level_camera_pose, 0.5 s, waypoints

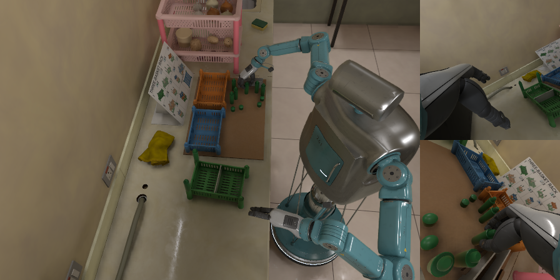R 123 1349 1323, 0 100 0, -95 0 -31, 21, tips 15 25 124, 21 63 125, 4 61 125. L 127 1023 416, -35 84 41, 89 43 -14, 96, tips 16 13 123, 21 -104 125, 4 -107 125. Base. Camera 1418, -5 81 58, 100 6 0
R531837581500600500405500469021t500500500i500500500m500500500 L532756354465584541589543486096t500500500i500500500m500500500 B500500500

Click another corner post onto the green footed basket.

R531837581500600500405500469003t501516497i500489497m500497498 Li501499499
